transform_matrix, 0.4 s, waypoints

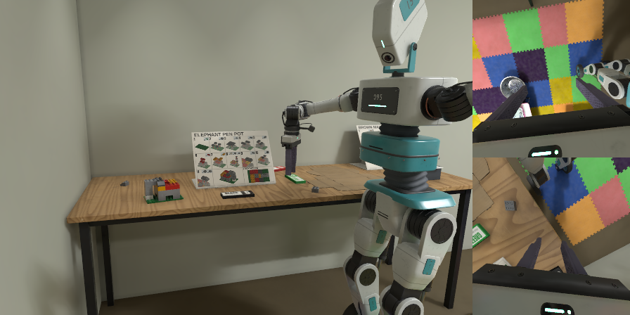R 381 -241 908, 0 0 -100, 67 74 0, 52. L 184 597 1092, 0 0 -100, 0 -100 0, 128. Base. Camera 977 1074 1257, -25 -95 -20, -97 25 1
right matrix: -0.743 0.669 -0.002 0.381 0.669 0.743 -0.001 -0.241 0.001 -0.002 -1.000 0.908; gripper: 0.052
left matrix: 1.000 0.000 0.002 0.184 0.000 -1.000 0.000 0.597 0.002 0.000 -1.000 1.092; gripper: 0.128
base: 0.000 0.000 0.000

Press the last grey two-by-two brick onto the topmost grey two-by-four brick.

right matrix: -0.743 0.669 -0.004 0.382 0.669 0.743 -0.001 -0.241 0.003 -0.003 -1.000 0.907
left matrix: 1.000 0.000 0.000 0.185 0.000 -1.000 0.000 0.597 0.000 0.000 -1.000 1.092
base: -0.041 0.000 0.000
